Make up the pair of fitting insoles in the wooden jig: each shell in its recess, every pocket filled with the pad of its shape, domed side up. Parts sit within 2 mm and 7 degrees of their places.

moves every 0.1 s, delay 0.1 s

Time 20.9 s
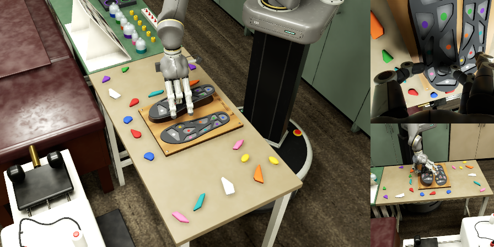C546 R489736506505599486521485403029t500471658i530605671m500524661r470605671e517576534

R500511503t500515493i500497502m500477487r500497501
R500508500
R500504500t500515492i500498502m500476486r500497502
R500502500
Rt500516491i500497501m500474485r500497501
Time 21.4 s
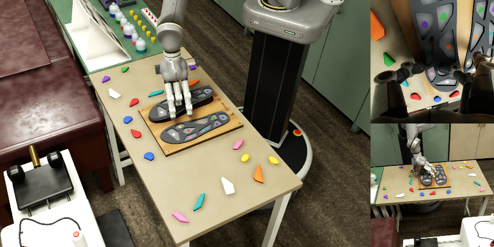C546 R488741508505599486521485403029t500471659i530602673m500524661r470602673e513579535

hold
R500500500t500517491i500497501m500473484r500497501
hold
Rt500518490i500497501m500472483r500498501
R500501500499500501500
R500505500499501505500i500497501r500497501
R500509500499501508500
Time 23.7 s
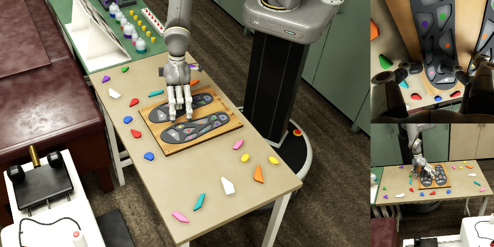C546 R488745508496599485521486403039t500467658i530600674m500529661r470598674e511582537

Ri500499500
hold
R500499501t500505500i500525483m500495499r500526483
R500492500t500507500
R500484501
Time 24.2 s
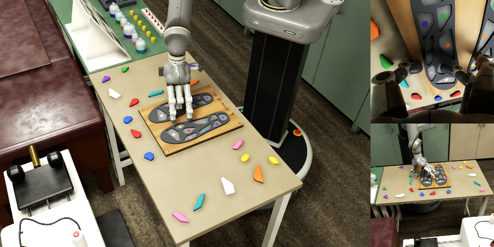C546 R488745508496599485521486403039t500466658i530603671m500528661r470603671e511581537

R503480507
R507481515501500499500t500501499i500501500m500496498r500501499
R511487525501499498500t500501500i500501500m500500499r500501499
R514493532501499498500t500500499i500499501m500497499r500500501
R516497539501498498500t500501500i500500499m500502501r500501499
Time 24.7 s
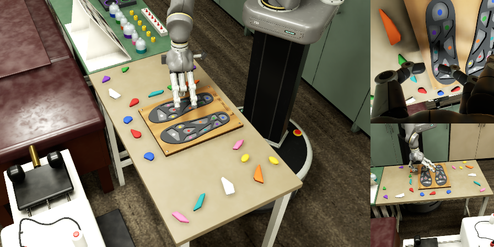C546 R492736516498599486522487403027t500472658i530625657m500523659r470624657e517573542

R518500541502498497500i500500499m500501501
R516503537502499497500
R514506531502499498500
R510510523i500500501
R506512515501499499500
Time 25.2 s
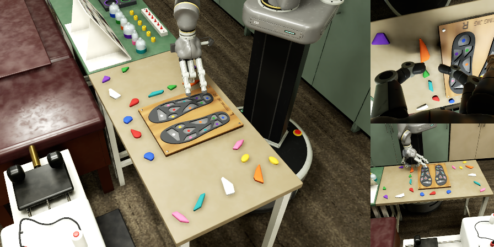C546 R500737536502599488524488404027t500473658i530624656m500524660r470625657e517571555

R504511507i500500501
R502508502
R500505500
R500503500
Ri500501499
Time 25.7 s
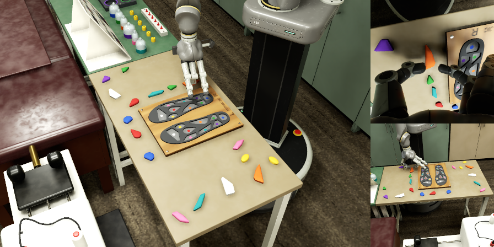C546 R502741539503599489525489404027t500473658i530624658m500524660r470625656e513575558

hold
hold
R499506500i500502498
R499513500
R499514500
R500511500
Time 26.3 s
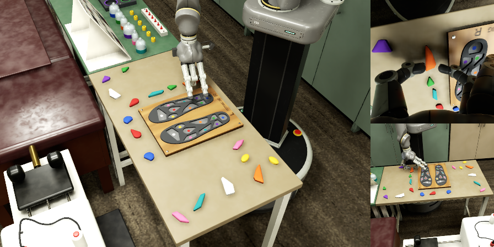C546 R501745539503599489525489404027t500473658i530623659m500524660r470625656e510578558

R501507500
R500503500
hold
hold
Rt500505500i500502498m500495500
hold
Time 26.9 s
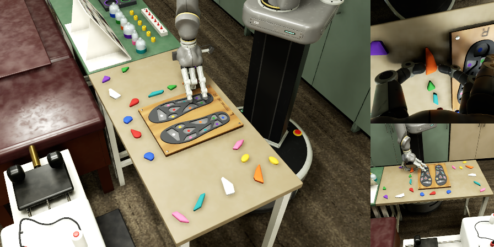C546 R501748539503599489525489404027t500473658i530623659m500524660r470625656e507581558

Rt500505500m500495500
Rt500504500m500495500
Rt500500499i500502498m500497498r500499502
R500501500i500499500r500497503
Ri500498501r500495505
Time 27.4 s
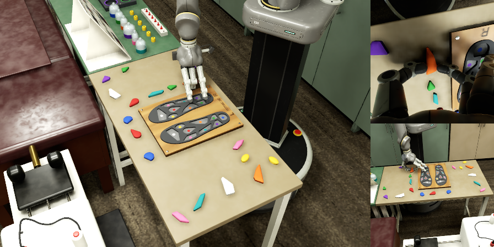C546 R501748539503599489525489404020t500477659i530622660m500520661r470625656e507581558

Ri500498501r500493506
Ri500501499m500498499r500493505
Rt500501500r500497502
Ri500502499m500498500r500497502
R500496500t500502499i500501499m500497499r500495504
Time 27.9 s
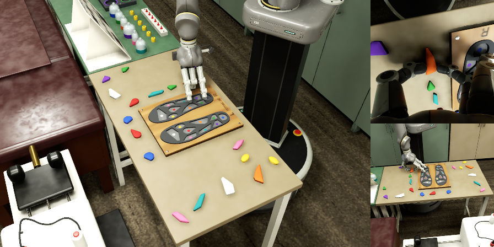C546 R501748539503599489525488404020t500476658i530616664m500519660r470617663e507582559

R500488500i500499500m500496499r500493505
R500482498500505500500t500503499i500498501r500493505
R501480495500512500500i500494504r500495503
R500481491500520500500i500492505r500495503
R501484487500529500500i500492505m500496498
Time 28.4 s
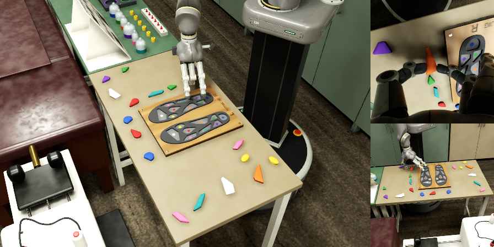C546 R501741538502599489516488402019t500476658i530615665m500519660r470609669e513575558

R501488484500536501500i500494504
R501491482500541501500
R501495481500543501500
R501498480501544501500e508498474
R501500482501541500500e508499472
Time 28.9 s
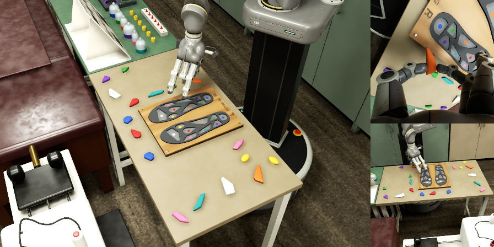C546 R502735530494599490456488411019t500476658i530606670m500519660r470606670e520569548

R501500483500539500500e510500468
R501499484500533501500e513500466
R500499488501525501500e514500467
R500500492501517500500e514501470
R500501495501512500500e516502468
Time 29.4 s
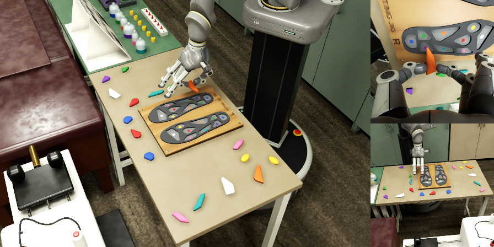C546 R502735521488599499408488463019t500477658i530606671m500519660r470606670e526569532

R500500495500511500500e521503465
R500499494500511500500e523504465
R500500495501510500500e520505469
R500500495501511501500e517506474
R500500495501511501500e515505478
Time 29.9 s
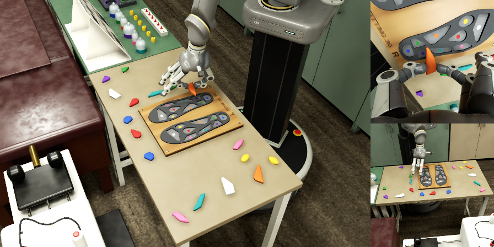C546 R502735518489599502402489485019t500477658i530606671m500519660r470606670e537571514

R500500494501514500500e517507476
R500500491500520500500e524511470
R500500488500525500500e530515465
R501500488501527500500e532519463
R500500486501532500500
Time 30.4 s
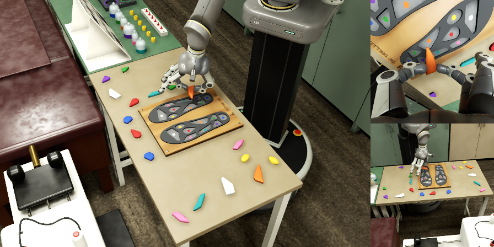C546 R502735514490599506402489519019t500477658i530606671m500519660r470606670e549576499

R499501484501536500500
R499501484501536500500
R500500485501533500500
R499503489501525500500
R499508493500517499500
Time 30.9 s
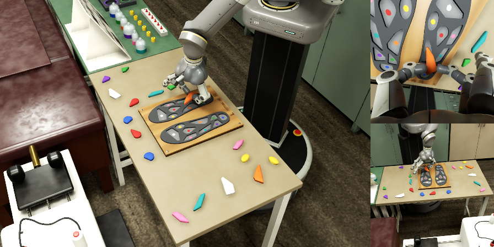C546 R502735506496599513433488574019t500477658i530606671m500519660r470606670e565590482

R500511497500509499500
R500510499
R500508500
R500506500
hold
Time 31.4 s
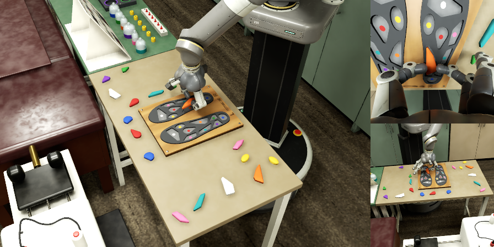C546 R502740504499599514446488583019t500477658i530606671m500519660r470606670e564596478

R500501500
hold
hold
hold
R500506501498499501500
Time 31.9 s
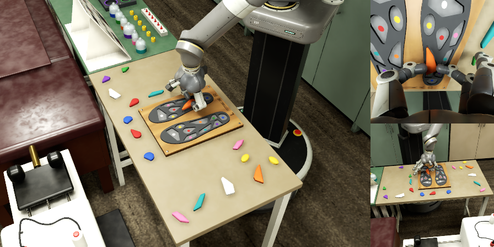C546 R502741504499599513446488583019t500477658i530606671m500519660r470606670e564597477

R500510502498497502500
R500508502
hold
R499501500
R498501499499500500500
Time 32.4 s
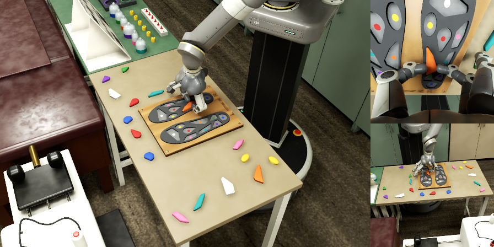C546 R502744504497599512444489582019t500477658i530606671m500519660r470606670e562597478

R499502499498500502500
R501502500497500505500t500502499m500497499
Rt500501500m500499500
R500499501t500499500m500501500
Rt500497500m500502500
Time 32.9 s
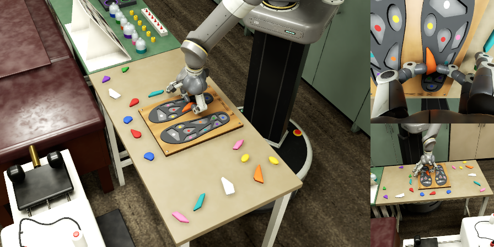C546 R502745504493599509444489582019t500477658i530606671m500519660r470606670e560596479

Rt500496500m500504500
Rt500497500i500507496m500505500r500507496
Ri500513491r500512492
Ri500514490r500514490
Ri500510492r500511491
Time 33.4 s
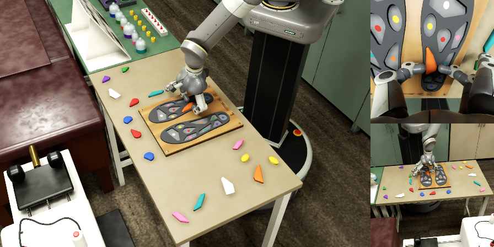C546 R502745504493599509444489582027t500473658i530614666m500524660r470614666e560595479

Ri500507494r500508494
Ri500504496
Ri500503497r500503498
Rt500501500i500502498
R500499500t500503500m500497500
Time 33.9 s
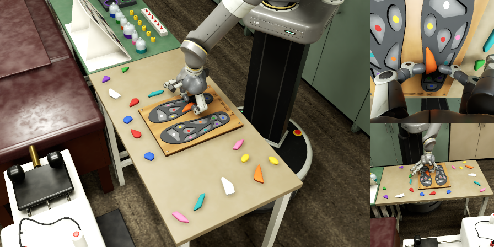C546 R502745504493599509444489582028t500473658i530623658m500524660r470625657e560595479

R500492500t500503499i500500501m500496498r500499501
R500485501t500503500i500501500m500497500r500501499
R496481508500499500500t500503499i500499501m500495498r500500499
R491481516499497499500t500501501i500500499m500500501r500501498
R484487526499496499500t500501499i500499501m500496499r500501499
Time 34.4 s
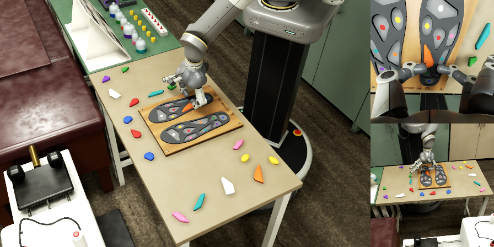C546 R501739505493599508444489582021t500476658i530625657m500521659r470623659e562591481

R479493533499494499500t500500501i500504496m500502501r500505496
R477497538499493498500e463496519
R475499541499493498500i500503497
R477503539499494499500i500504496
R481506532499495499500i500503497
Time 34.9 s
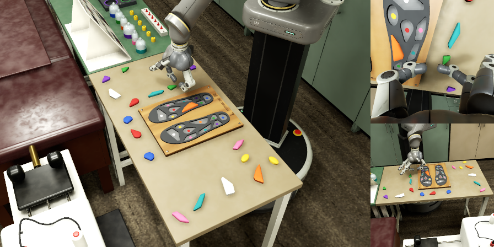C546 R488735526495600505433493574021t500476658i530622660m500521660r470625657e544586492

R486509523500496499500
R491511515500497500500
R495510508
R499508502i500503497
R500505500
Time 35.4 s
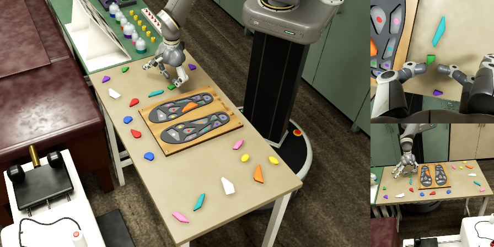C546 R482740535496600504429494570021t500476658i530621660m500521660r470625657e530589499

R500503500
R500501500i500503497
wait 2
Ri500503497
R500501500
R500506499i500506494
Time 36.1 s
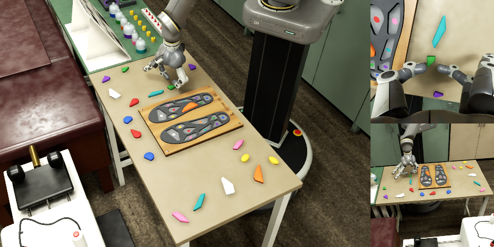C546 R483742535495600504429494570021t500476658i530619662m500521660r470625657e529590499

R500512499i500507494
R500513500
R500511501i500503497
R501507500500500500500i500503497
R500504500
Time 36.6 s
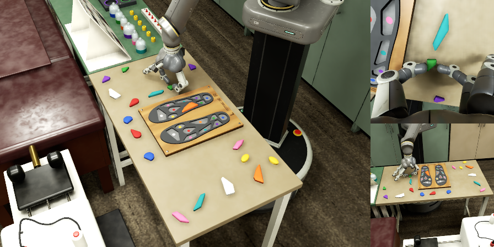C546 R483747535496600504429494570021t500476658i530623659m500521660r470625657e526594498

Ri500505496
hold
Rt500505499i500503497m500496500
Rm500495500
hold
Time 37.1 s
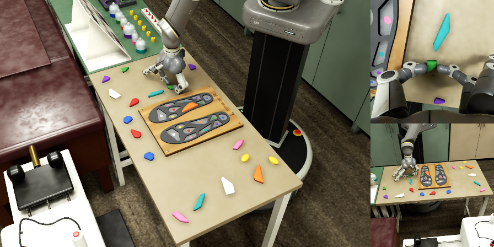C546 R483748535496600504429494570021t500476658i530624657m500521660r470625657e526595498

Rt500504500m500495500
Rt500500499i500499501m500498498r500498502
Ri500495504m500497498r500496504
Ri500493506r500495504
Ri500492506m500498499r500495504
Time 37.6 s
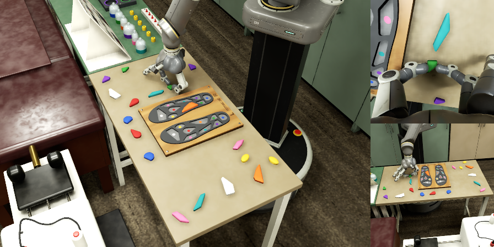C546 R483748535496600504429494570015t500479658i530623658m500518660r470624658e526595498

Rt500502499i500494505r500496503
Ri500495503r500494504
hold
R500499500i500498502m500497499r500495504
R500492500i500497502m500496499r500495504
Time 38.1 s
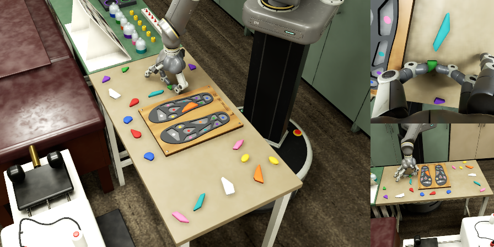C546 R483748535496600504429494570015t500479658i530613665m500518660r470615665e526595498

R501484499500499500500i500495504r500494504
R504480497500492500500
R506480495500484500500t500503499i500495503m500496498r500496503
R509483493499475500500r500497502
R512486490499467500500e508476518
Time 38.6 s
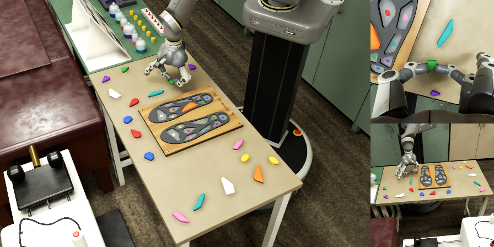C546 R484740534495600504421494561015t500479658i530609669m500518660r470608669e531587501

R515490488499461500500e505477521
R516493486498457500500e500479524
R516497486498456500500
R517499487498456499500
R516500487498456499500
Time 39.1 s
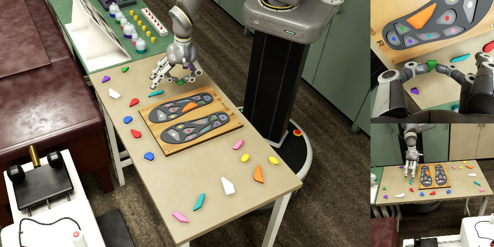C546 R493735526494600496402494482015t500479658i530606670m500518660r470606671e532575513

R516500486498455499500
R516500486499456498500
R516500486499456498500
R516500486499456498500
R516500486499456498500e503500497
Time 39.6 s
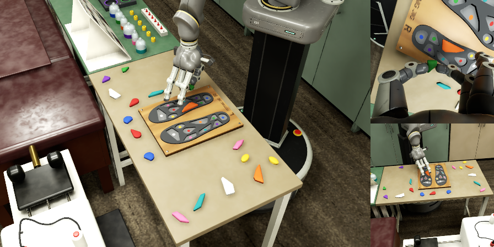C546 R502735518503600492450494414015t500479658i530606670m500518660r470606671e530572521

R516500485499456498500e505501492
R516501485500457498500e506502491
R514502488501462498500e505503491
R511503490501469498500e503503490
R508507492500477499500e499506491
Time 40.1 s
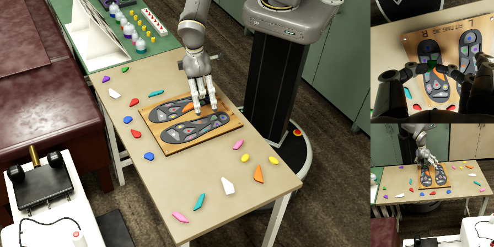C546 R511735511511599498527495404015t500479658i530606670m500518660r470606671e532572518

R506511494500485499500e495508493
R503511497500493499500e492509495
R501509499
R500508500
R500505500
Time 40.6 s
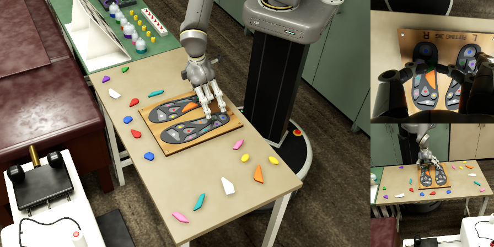C546 R513741509513599500545494411015t500479658i530606670m500518660r470606671e530576514

R500502501
R500501501
hold
hold
hold
R500503500499500499500
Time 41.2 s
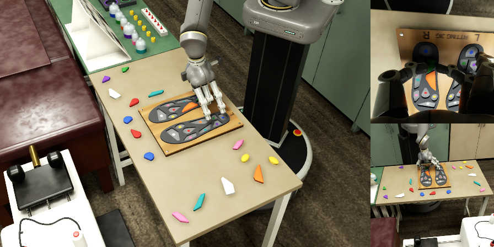C546 R513742509513599500545494411015t500479658i530606670m500518660r470606671e528577514

R499506500497500498500
R499505500
R499503501
R500502499
R499501499
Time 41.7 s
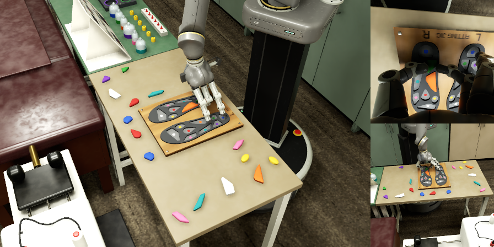C546 R513744509514599497545491411015t500479658i530606670m500518660r470606671e524579517

R500502500497501505500
R501502501495500509500t500502499i500499500
R501500502497500507500t500501500i500499500m500499500
Rt500499500i500501500m500501500
Rt500498500i500501500m500502500
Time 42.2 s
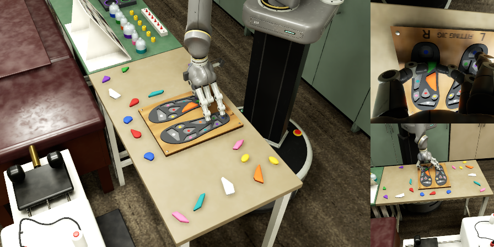C546 R512745509506600493545491411015t500479658i530605671m500518660r470606671e520578524

R500500500t500496500m500504500
Rt500497500i500503498r500503498
Ri500510493r500511493
Ri500514490r500514490
Ri500513490r500513490
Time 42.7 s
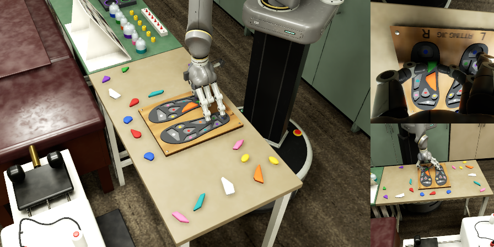C546 R512745509505600493545491411021t500476658i530608670m500521660r470607670e520578525

Ri500509493r500509493
Ri500505496r500506495
Ri500503497
hold
R500499500i500501499m500499500r500501499
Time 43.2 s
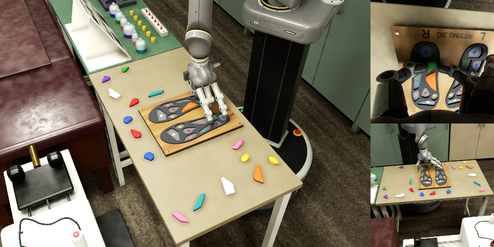C546 R512745509505600493545491411023t500476658i530623658m500522660r470624658e520578525

R500492500t500502499i500500501m500496498r500499501
R501484499500499500500t500502500i500501500m500498500r500500499
R506480491500497500500t500502499i500499501m500497498r500499501
R512481480500494500500t500504499i500495504m500495498r500495504
R519487468500490501500t500501500i500499500m500501500r500501499
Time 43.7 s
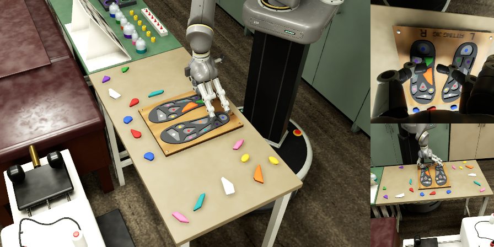C546 R514738506506600493548491413018t500477657i530623658m500519659r470624658e526573523

R525494460501488501500i500505496
R530498453501485501500i500507494
R533500447501483501500e540504462
R534500446501483501500e542507463
R533500446500483501500e539508469
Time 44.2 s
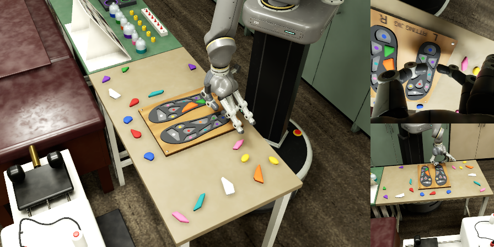C546 R530735482505600496570493429018t500478658i530624658m500520660r470624657e546572507

R529503453500485501500e532510475
R525506461500488500500e524512479
R518509471499491500500
R511511480499494500500
R505511491
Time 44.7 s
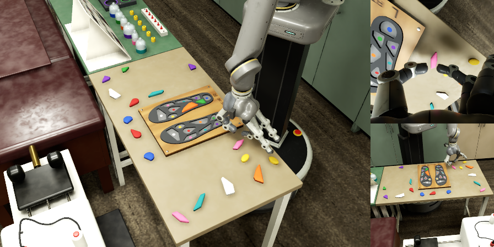C546 R543738460505600497585494447018t500478658i530624657m500520660r470624657e562577493

R501508497
R500505500
R500502500
hold
R500500501
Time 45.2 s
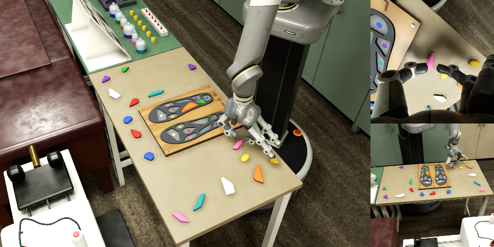C546 R544742459505600497585494448018t500478658i530624657m500520660r470624657e561581490

hold
hold
R500507500
R500513500
R499514500
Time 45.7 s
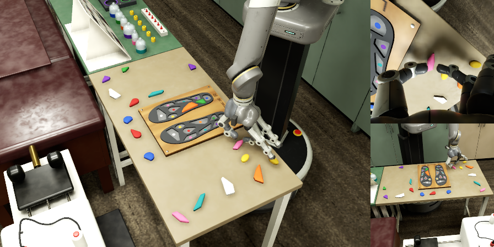C546 R544744459505600497585494448018t500478658i530624657m500520660r470624657e560581490

R500511500
R500507501
R500503501
R500501500
hold
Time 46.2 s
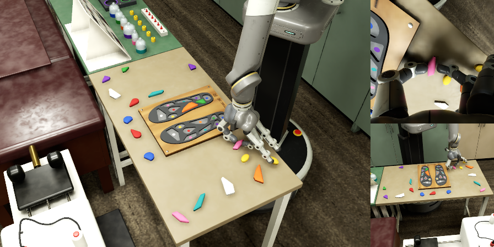C546 R544748459505600497585494448018t500478658i530624657m500520660r470624657e557585487

Rt500505500m500496500
hold
Rt500505500m500496500
Rt500504500m500496500
Rt500500499i500499500m500498499r500499501
Ri500497502r500496504
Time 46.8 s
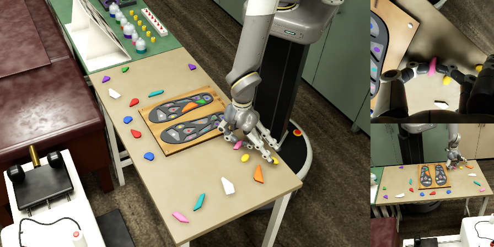C546 R544748459505600497585494448012t500482658i530624657m500517660r470624657e557585487

Ri500496503r500495505
Rt500501499i500498501m500497499r500493506
Ri500501499
Rr500498502
Ri500504497r500498502
R500499500t500502500m500497499r500497502
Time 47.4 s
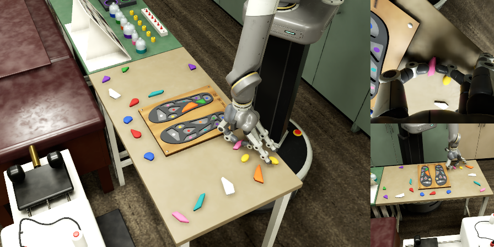C546 R544748459505600497585494448012t500481658i530614666m500517660r470617664e557585487

R500492500t500503499i500502498m500496498r500498501
R499484501500501500500i500499500r500499501
R495480504500507501500i500498501r500496503
R491480507500515501500r500494504
R486483511500524500500i500503498r500498502e507487510
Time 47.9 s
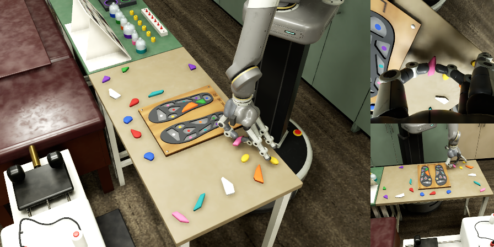C546 R544743459505600497584494446012t500481658i530612667m500516660r470616664e560581490

R481486514500531500500r500498501e505489509
R477490517500537500500r500498501e503492507
R475494518500541501500r500498501e502495504
R475497519500542501500r500497501e502498501
R475499519500542501500r500497502e502501498
